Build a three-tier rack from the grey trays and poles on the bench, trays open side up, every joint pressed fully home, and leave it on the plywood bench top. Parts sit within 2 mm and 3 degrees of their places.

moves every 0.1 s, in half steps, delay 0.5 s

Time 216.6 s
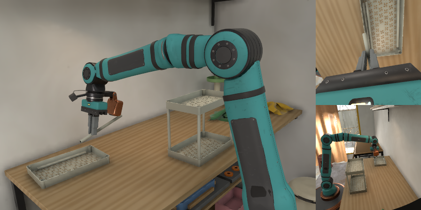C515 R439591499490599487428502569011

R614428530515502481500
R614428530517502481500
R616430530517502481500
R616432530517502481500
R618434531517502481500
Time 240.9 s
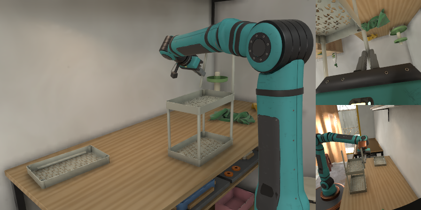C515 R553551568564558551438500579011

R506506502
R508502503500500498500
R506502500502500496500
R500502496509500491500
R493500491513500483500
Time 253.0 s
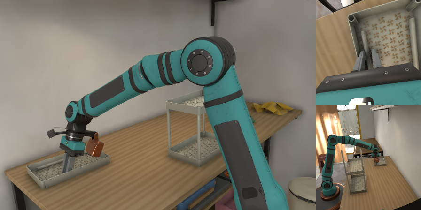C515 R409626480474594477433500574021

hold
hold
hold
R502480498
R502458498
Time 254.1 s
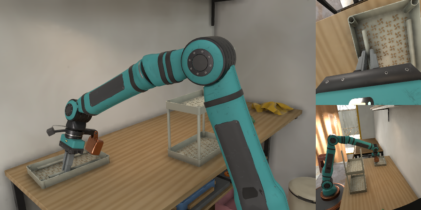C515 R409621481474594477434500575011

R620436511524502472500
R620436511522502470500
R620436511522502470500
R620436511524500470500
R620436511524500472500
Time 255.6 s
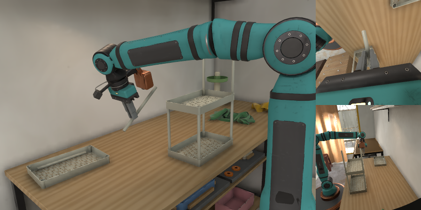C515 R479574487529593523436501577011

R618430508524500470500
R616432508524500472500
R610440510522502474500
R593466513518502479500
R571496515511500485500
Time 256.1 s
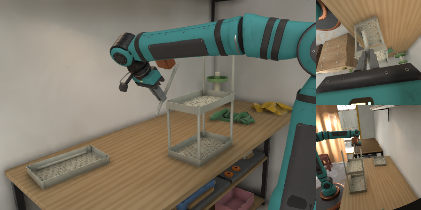C515 R509556490551576540437501578011

R549522518
R531528516502500496500
R517520509
R508508503
hold
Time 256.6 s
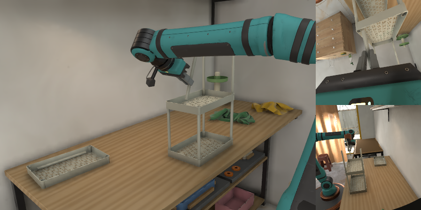C515 R532546492563559550438500578011

hold
hold
hold
hold
hold
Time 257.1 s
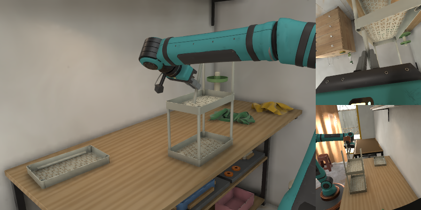C515 R536550495564558550438500578011

hold
R513502489
R521506481
R521508481
R513510491
R506508500
R508506505
R508504505502500500500
R508502503504500496500
R500502498509500491500
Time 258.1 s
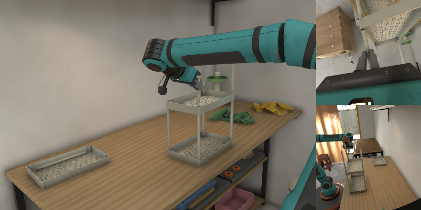C515 R539552492564558551438500578011

R495502492513500483500
R489502489518500479500
R489502487518500477500
R493500491513500485500
hold
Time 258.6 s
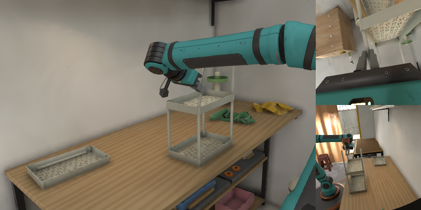C515 R540553493565555552438500578011

hold
hold
hold
R500504498502500496500
R498510496504500494500
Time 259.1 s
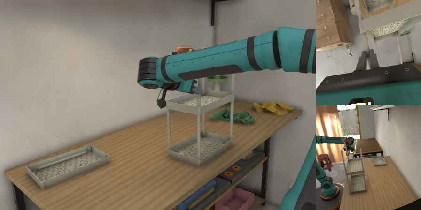C515 R537554491572540557438499578011

R498514496
R500512496
R500506498
hold
R500504500498500500500
hold
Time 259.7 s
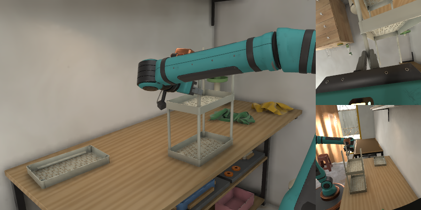C515 R537555491573537558438500578011

R502500498500500498500
R502498498502500498513
hold
hold
R502498498
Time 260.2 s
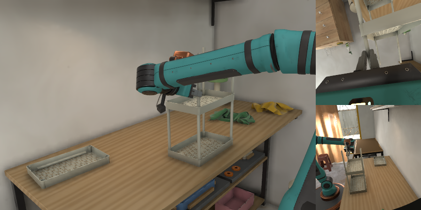C515 R537556491573536558438500578011

hold
hold
hold
hold
hold
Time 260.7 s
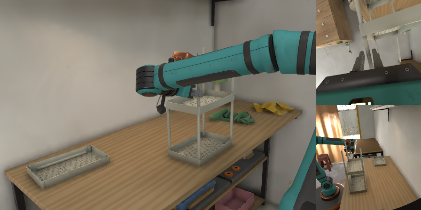C515 R537556491574534558438500578024

hold
hold
hold
hold
R487492487
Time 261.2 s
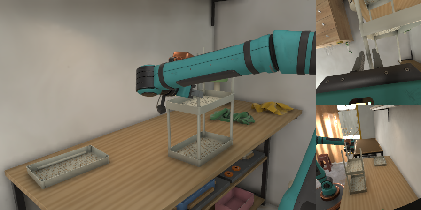C515 R537556491574534558438500578024

R470488476
R441484462498500504500
R419488458493500510500
R402508473485500517500
R392530496476500526500
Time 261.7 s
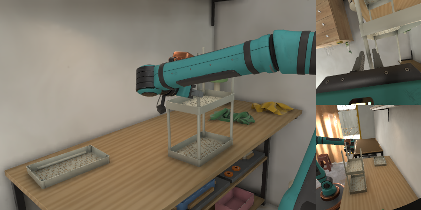C515 R537556491574534558438500578024

R391544514472500532500
R390546518471500534500
R392546518471500534500
R390548518471498534500
R390548518471498536500
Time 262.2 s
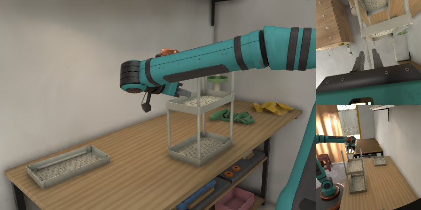C515 R522555484571540557438500578024

R388546518471498536500
R388544518471498536500
R388544518471498536500
R388544518473500536500
R388544518473500536500
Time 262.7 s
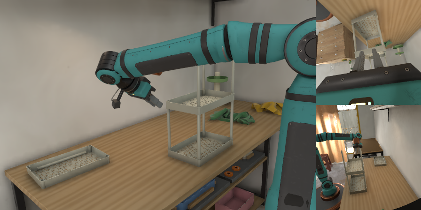C515 R494567488556571543437502578024

R388542518471498534500
R388540518471498534500
R389540516471498536500
R389540516471500536500
R389540516471500536500
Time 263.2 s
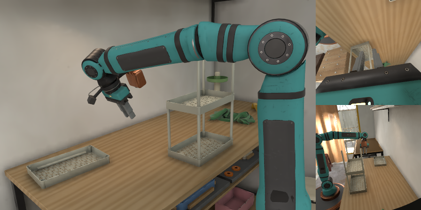C515 R468577492533591525436502577024

R386538518471500536500
R388538518473498536500
R388536518473498536500
R389536516471500536500
R389536516471500536500
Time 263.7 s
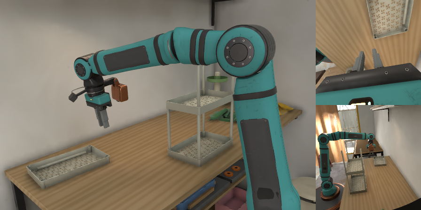C515 R442587496507600503435502576024

R393532516471500534500
R399530515474500532500
R419522512480500527500
R441516510486500521500
R470506504
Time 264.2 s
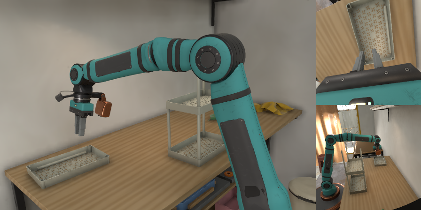C515 R415596500480596481434501575024

R490502501496500506500
R500498500
hold
hold
hold
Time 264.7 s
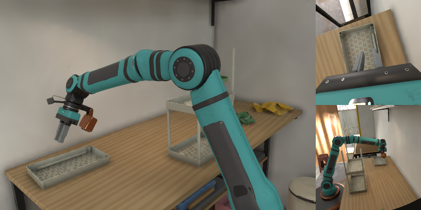C515 R396602503462586465433500574024

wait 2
R496514496504500496500
R490534493511500491500
R483562489517500481500
R479578486520500477500
R481582489517500481500
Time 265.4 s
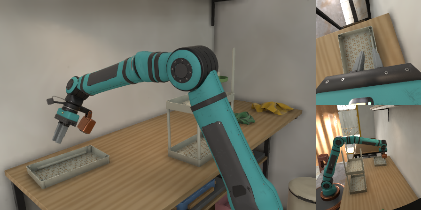C515 R395603503461585464433500574024

R490572493511500489500
R498550498
R502532498502500498500
R504516496
R507506492
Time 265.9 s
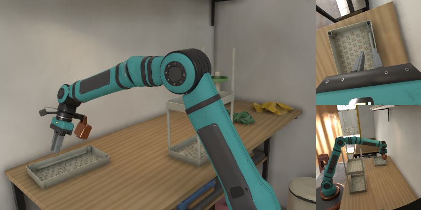C515 R391617501472592474433500574024

R511500487
R513500485
R513500487
R511498489
R507492492
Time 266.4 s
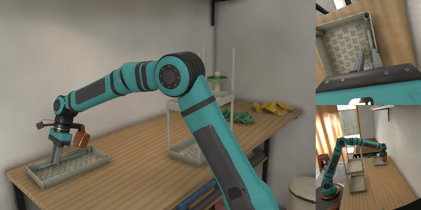C515 R391624500474594477433500574024

R502484496
R491482507
R485486519
R487494517
hold
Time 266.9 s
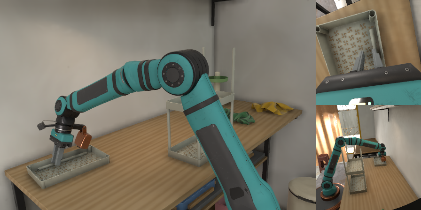C515 R393624498474594477433500574024

R500496500
hold
hold
hold
hold
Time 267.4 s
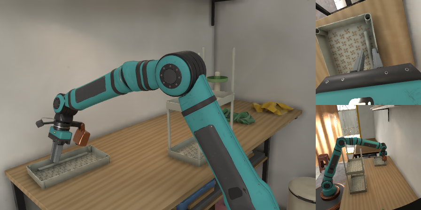C515 R391622501474594477433500574024

hold
R500500500500500500497
R498504502
hold
R500502500
R502508498
R502516498
R504516494
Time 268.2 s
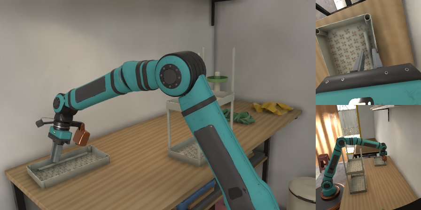C515 R391623501474594477433500574021

R509508493
R509502493
R504502496
R502504498
hold
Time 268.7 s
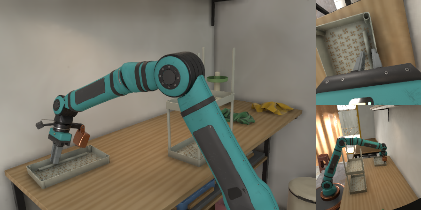C515 R391625501474594476433500574021

hold
R502496498500500500479
hold
hold
R500498500
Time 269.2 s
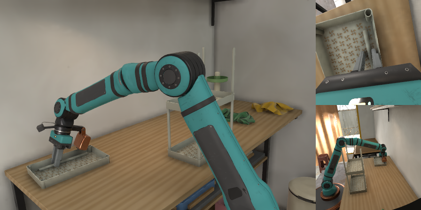C515 R392627500474594476433500574021

hold
hold
hold
R502478498
R502456498
R508422501502500500500
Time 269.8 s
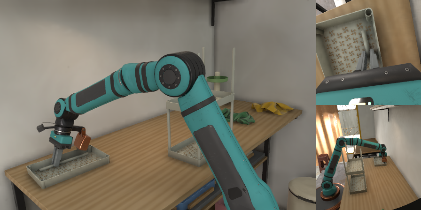C515 R392627500474594476433500574011

R520404501504500496500
R554402508511502487500
R585412512518502477500
R609424516522502472500
R617428516524500470500
R621430517526500470500
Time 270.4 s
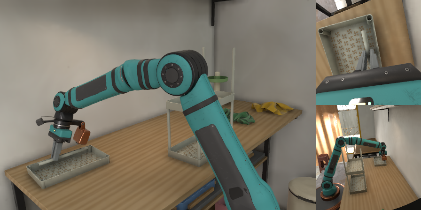C515 R393616500475594477433500574011

R621430517526502468500
R621430517526502468500
R621430517526502468500
R621428517526502468500
R621428517526502468500
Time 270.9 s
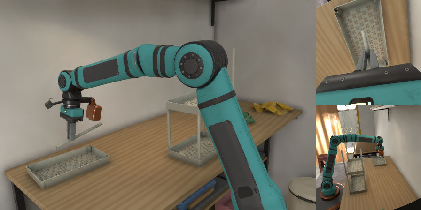C515 R416598503494600494434500575011

R621428517526502468500
R621428517526502468500
R619424517526502468500
R619426517524502468500
R619424517524502468500
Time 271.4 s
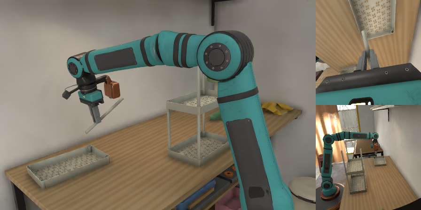C515 R443582507518597514436500576011

R621424517526502468500
R619424515526502468500
R619424515526502468500
R617424514526502468500
R611432514524502470500
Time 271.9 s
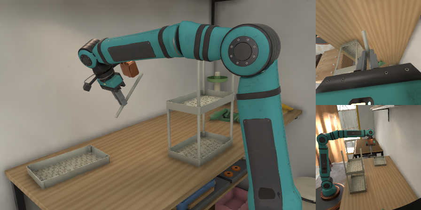C515 R470565512540586532437501578011

R593460517518500475500
R573492519511500483500
R551520520507500490500
R533528516
R517520509
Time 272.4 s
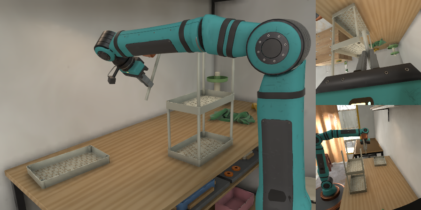C515 R497548515559565547438500578011

hold
hold
hold
hold
hold
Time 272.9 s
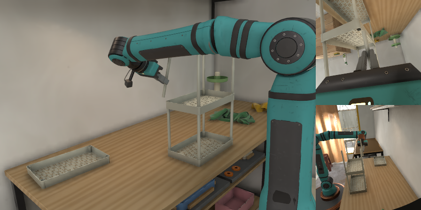C515 R508550519564558550438500579011

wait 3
R511502489
R522506479
R521508481
R513508491
R506508500
R506506502
R508504503500500498500
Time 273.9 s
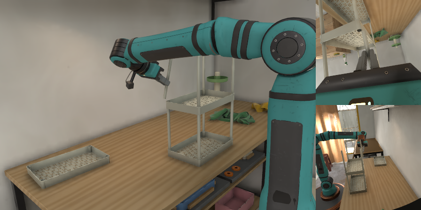C515 R510551518564558550438500579011

R506502502502500496500
R500502498509500491500
R494500494513500485500
R491502487518500477500
R489502487518500477500
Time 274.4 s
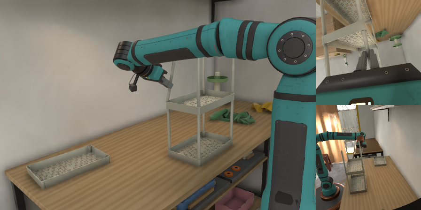C515 R512553518564558550438500579011

R491502491513500483500
R496498496
hold
hold
hold
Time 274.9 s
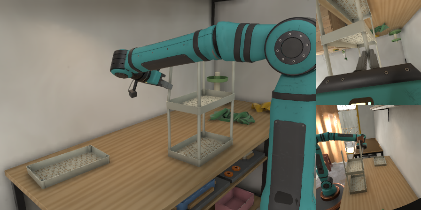C515 R511554516571544556438500578011

R500504498502500498500
R498510496504500494500
R498514496
R500512496
R502506498
hold
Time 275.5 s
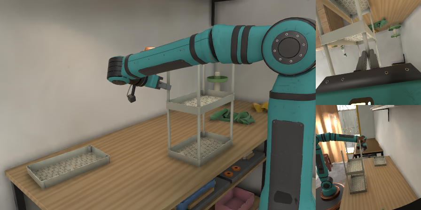C515 R510554516572540557438500579011

hold
R502502500500500500500
R500502498
R500500498500500498513
R502498498500500500500
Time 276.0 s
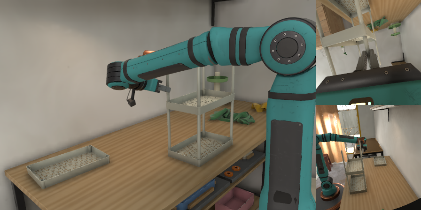C515 R510556515573536558438500579011

hold
hold
hold
R500498498
hold
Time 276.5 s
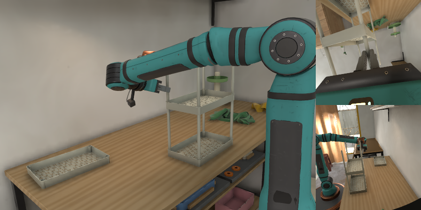C515 R509557515574535558438501579020

hold
hold
hold
hold
R489492489
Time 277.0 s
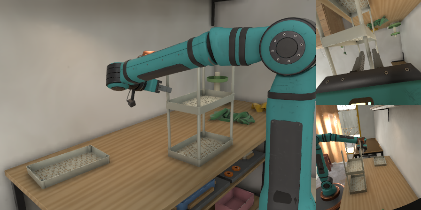C515 R509556515574535558438500579024

R472488476
R447482460500494498500
R431482451498488498503
R438494463494476496500
R453508485490468493500
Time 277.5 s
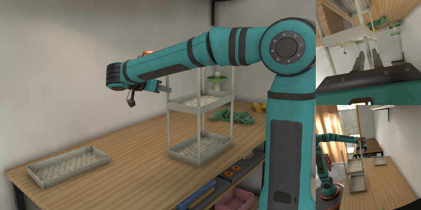C515 R509556515574535558438500579024

R468518500489460491500
R472522504489458491500
R472522504489458491500
R470524504489458491500
R470524502489458491500
